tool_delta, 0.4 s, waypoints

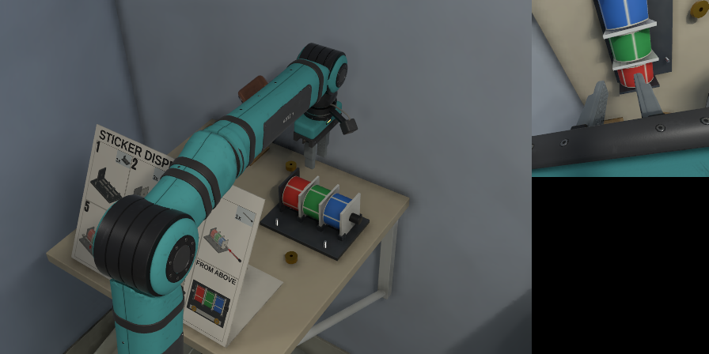R 55 974 1181, -5 100 3, -59 0 -81, 36. Base. Camera 1946, -3 65 75, 100 5 0

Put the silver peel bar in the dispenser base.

R318466521500505500500 B500500500
